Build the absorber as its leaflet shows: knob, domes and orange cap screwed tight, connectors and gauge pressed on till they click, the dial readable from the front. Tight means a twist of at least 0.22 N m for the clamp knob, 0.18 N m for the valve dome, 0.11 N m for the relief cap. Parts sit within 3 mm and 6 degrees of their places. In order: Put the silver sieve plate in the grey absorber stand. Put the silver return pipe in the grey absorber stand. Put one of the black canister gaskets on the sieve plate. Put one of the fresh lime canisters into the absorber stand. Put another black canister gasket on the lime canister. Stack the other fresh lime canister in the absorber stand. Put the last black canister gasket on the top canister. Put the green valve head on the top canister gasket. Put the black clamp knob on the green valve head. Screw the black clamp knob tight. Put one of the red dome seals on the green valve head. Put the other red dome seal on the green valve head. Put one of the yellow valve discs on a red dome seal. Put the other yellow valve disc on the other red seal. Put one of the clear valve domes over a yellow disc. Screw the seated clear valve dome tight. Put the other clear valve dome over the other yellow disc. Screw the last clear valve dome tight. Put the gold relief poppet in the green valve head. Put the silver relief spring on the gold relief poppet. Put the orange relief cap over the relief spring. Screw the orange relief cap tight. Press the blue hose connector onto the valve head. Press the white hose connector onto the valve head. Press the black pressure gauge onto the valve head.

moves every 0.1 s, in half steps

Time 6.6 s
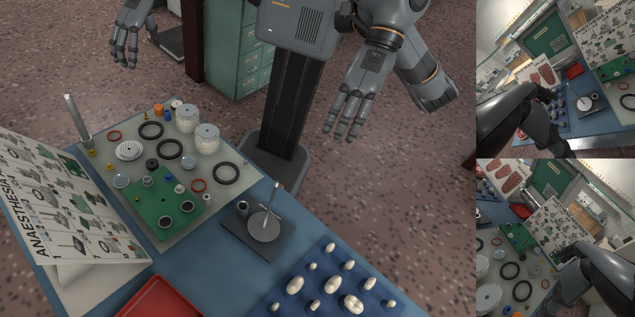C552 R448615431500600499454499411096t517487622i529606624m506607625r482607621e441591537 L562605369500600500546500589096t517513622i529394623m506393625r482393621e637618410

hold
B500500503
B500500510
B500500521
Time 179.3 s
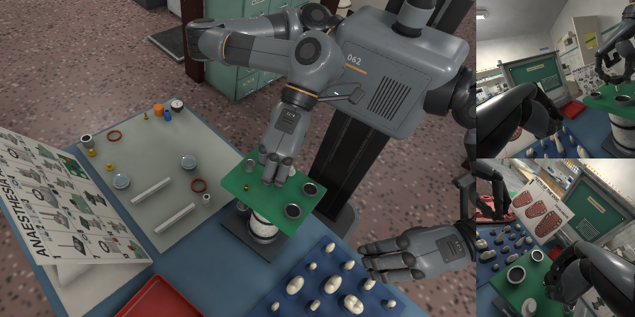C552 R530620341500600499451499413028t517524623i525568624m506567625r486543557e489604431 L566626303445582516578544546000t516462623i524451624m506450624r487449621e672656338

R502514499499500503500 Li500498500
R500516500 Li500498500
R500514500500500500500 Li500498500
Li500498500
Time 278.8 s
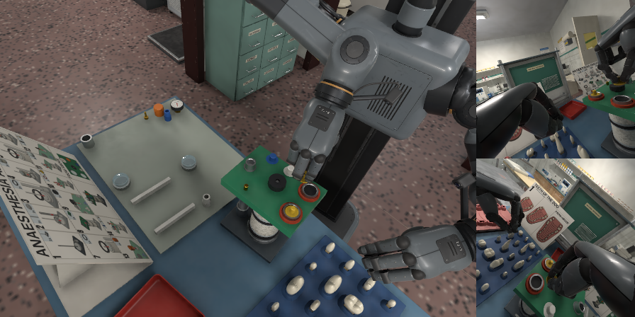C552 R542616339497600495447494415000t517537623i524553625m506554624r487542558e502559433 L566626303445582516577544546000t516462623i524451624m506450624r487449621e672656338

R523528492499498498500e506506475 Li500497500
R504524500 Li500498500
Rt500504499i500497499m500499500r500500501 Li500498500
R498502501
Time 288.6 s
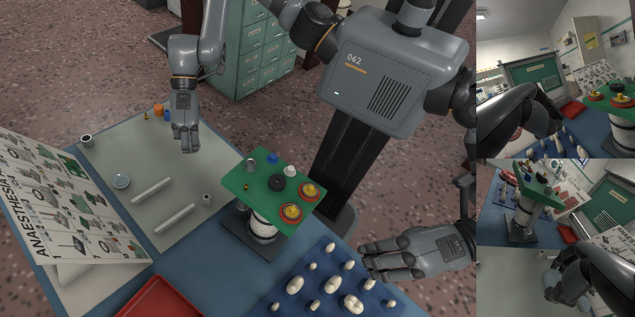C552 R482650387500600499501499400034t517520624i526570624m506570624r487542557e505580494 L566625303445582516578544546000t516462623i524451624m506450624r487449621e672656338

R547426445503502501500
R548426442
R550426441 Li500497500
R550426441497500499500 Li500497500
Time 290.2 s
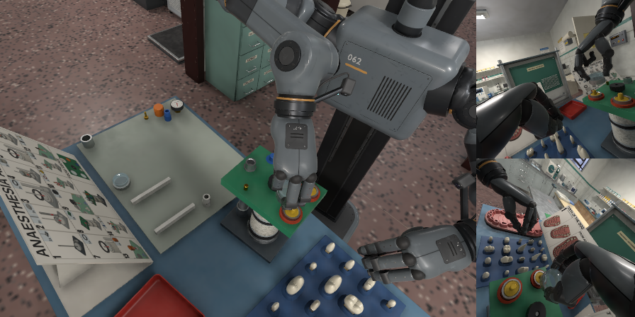C552 R534614326500600499497499400034t517520624i526570624m506570624r487542557e496568436 L566626303445582516577544546000t516462623i524451624m506450624r487449621e672656338

R521528475t502517496m500492498r500501500 Li500497500
R504528494 Li500497500
R499518503 Li500497500
Li500497500
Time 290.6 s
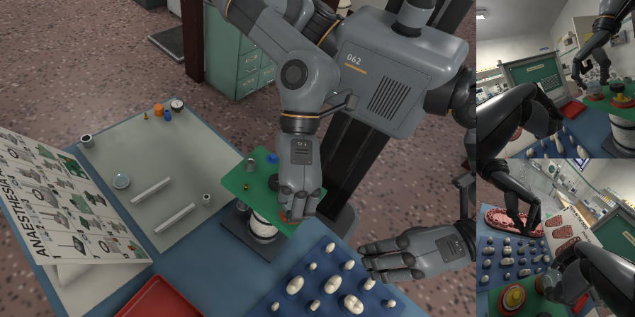C552 R535619324500600499497499400034t517521623i526570625m506571625r486543557e496570432 L566626303445582516578544546000t516462623i524451624m506450624r487449621e672656338

Rt501512498i500494499m500494498 Li500497500
Li500498500
Li500498500
Rt501512498
hold
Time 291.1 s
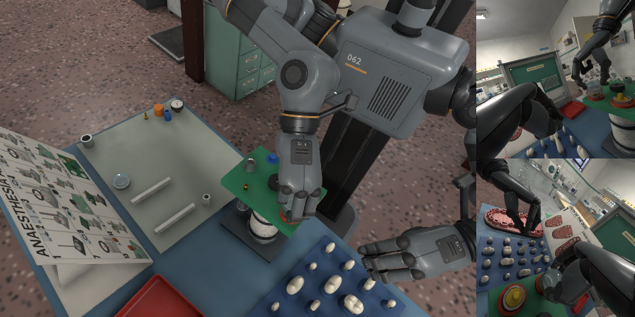C552 R535619324500600499497499400034t517520623i526571625m506571625r486543557e496570432 L566626303445582516578544546000t516462623i524451624m506450624r487449621e672656338

Li500497500
Li500497500
R502504499502500499500 Li500497500
R502510499 Li500497500
R502514499 Li500497500
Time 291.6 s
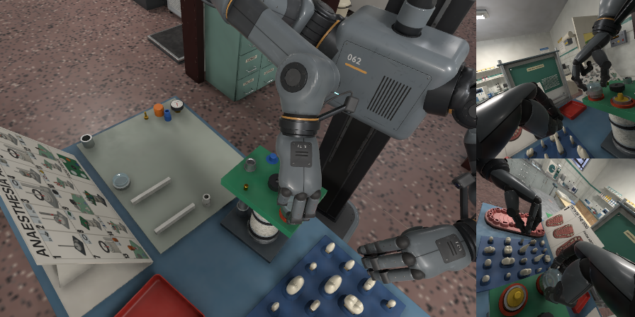C552 R536620324500600499497499400034t517520623i526571625m506571625r486543557e496570431 L566626303445582516578544546000t516462623i524451624m506450624r487449621e672656338

R500512500 Li500498500
R501508502
Rt501513498
Rt501514498i500493499m500493499 Li500497500
Rt501515497i500492499m500492498 Li500497500
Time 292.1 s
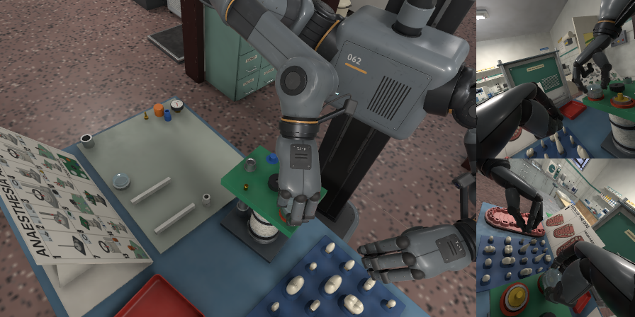C552 R536621324500600499497499400034t517520624i526570625m506571625r486543557e496571431 L566626303445582516578544546000t516462623i524451624m506450624r487449621e672656338

R500502500500506500500t501517497 Li500497500
R499502498502538499500t501516496 Li500497500
R497502499502574499500t501515497e523474469 Li500498500
R497504499500590500500
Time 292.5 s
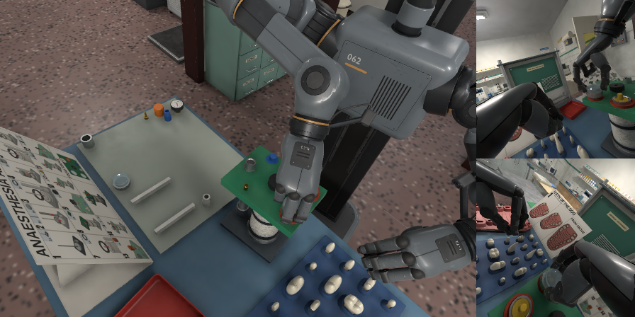C552 R536621324501600499462500408034t517520624i526570625m506570625r486543557e498568428 L566625303445582516578544546000t516462623i524451624m506450624r487449621e672656338

R497504499501594502500
R496502500503594501500e547474436 Li500497500
R496504500502592499500i500493498m500493498 Li500497500
R496504500502594499500e557484433 Li500497500
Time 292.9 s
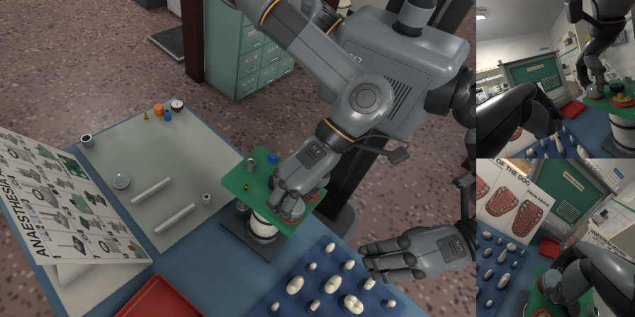C552 R536621324501600499415500447034t517520624i526569625m506570625r486543557e507563416 L567625303445582516577544546000t516462623i524451624m506450624r487449621e672655338

R496502500503592501500t502515497 Li500497500
R496502500503592501500i500495499m500494499 Li500497500
R496504500503586501500e566488449 Li500498500
R496502502502554499500 Li500498500
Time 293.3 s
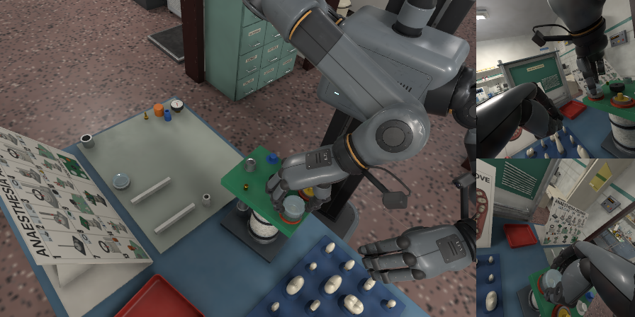C552 R535621324500600499401500517034t517519624i526569624m506569625r486543557e520561403 L567626303445582516577544546000t516462623i524451624m506450624r487449621e672656338

hold
R496502500500502500500 Li500497500
Li500497500
Rt501512498i500496499m500496499e504494500 Li500497500
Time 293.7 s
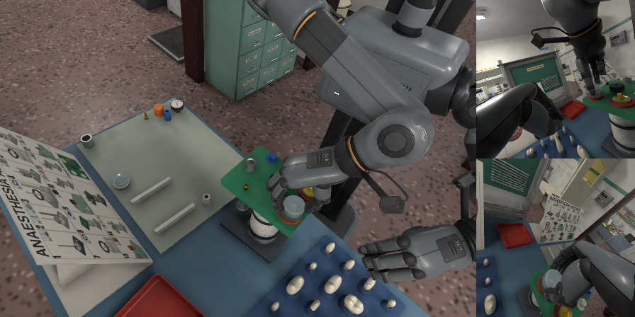C552 R535621324500600499402500520034t517519624i526569625m506569625r486543557e523560401 L566625303445582516577544546000t516462623i524451624m506450624r487449621e672656338

Rt500504500i500499500m500499500 Li500497500
Rt500499500i500501500m500501500e508488503 Li500497500
Rt500499500i500502500m500502500 Li500498500
R498504501500496500500t500499500i500503500m500503500e509486505
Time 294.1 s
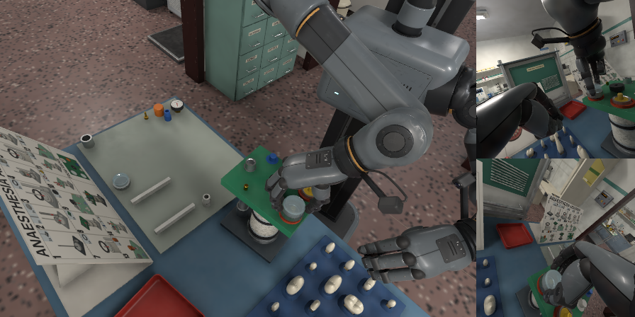C552 R535621324500600499402500520038t516516624i526570625m506570625r486543557e524558402 L566625303445582516578544546000t516462623i524451624m506450624r487449621e672656338

R503502501502498499500t500499500i500503500m500503500
R507500501502494499500t500496500i501507500m500507500r500499501 Li500497500
R505500502500460500500t500494500i501509500m500509500r500499505 Li500497500
R503500501500420500500t500496500r500497507 Li500497500
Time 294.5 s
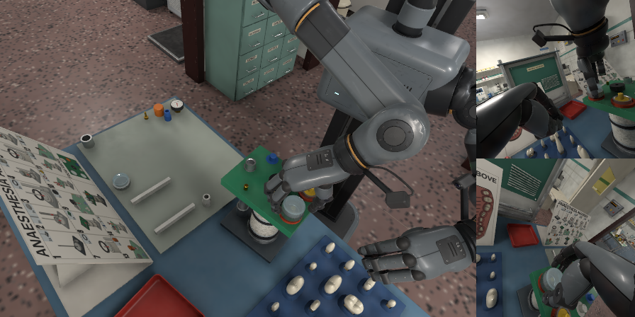C552 R536622324500600500400500507048t516512624i526577625m506577625r487542558e523557404 L566626303445582516578544546000t516462623i524451624m506450624r487449621e672656338

R499498503499402498500t501500500r500498507 Li500497500
R500498504499398498500t500502500r500499505 Li500497500
R501498502497398499500r500500503 Li500498500
R503500501497398499500r500500502 Li500498500
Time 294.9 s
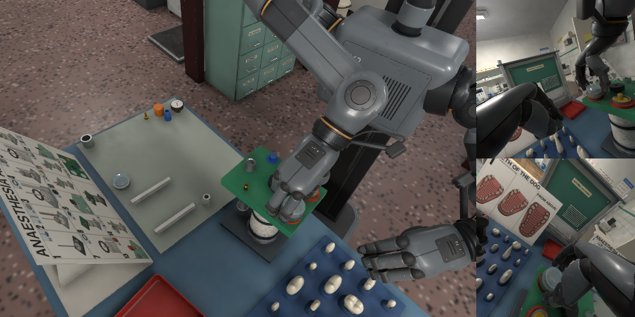C552 R536622325500600500428500430052t517512624i527580625m506581625r487540566e509559418 L566625303445582516578544546000t516462623i524451624m506450624r487449621e672656338

R501500502499398498500e447528569
R498498501499400498500 Li500497500
R498498501499402498500 Li500497500
R498500501499406498500 Li500497500
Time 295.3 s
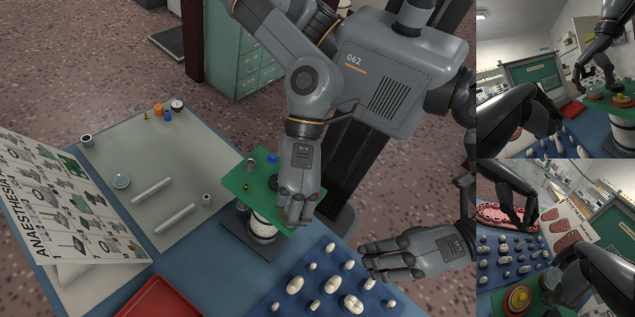C552 R536622325499600501495501400052t517513624i527581625m506581625r487540566e499565431 L566625303445582516578544546000t516462623i524451624m506450624r487449621e672656338

R497498499499410498500 Li500497500
R498496496499412498500e479552492 Li500497500
R498498496499410498500e480570472 Li500498500
R497500499501408497500
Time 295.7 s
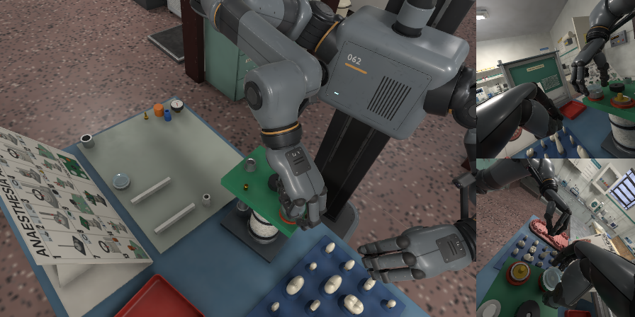C552 R535622325499600500559501419052t517513624i527581625m506581625r487540566e494576429 L566625303445582516577544546000t516462623i524451624m506450624r487449621e672656338

R497500499501404497500
R499498498501400497500 Li500497500
R501498497501400497500t500505500i500495500m500494500 Li500497500
R503500496502398499500e552518409 Li500497500
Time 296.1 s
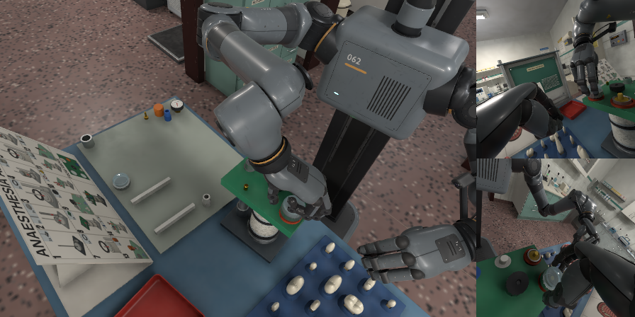C552 R535622325500600499598500481047t517515624i526578625m506578625r487540566e498587415 L566626303445582516578544546000t516462623i524451624m506450624r487449621e672656338

R502502499502416499500t500505500i500495500 Li500497500
R503498501502458499500t500504500i500495500m500494500 Li500497500
Rt500504500i500495500m500494500 Li500498500
Rt500504500i500498500m500494500
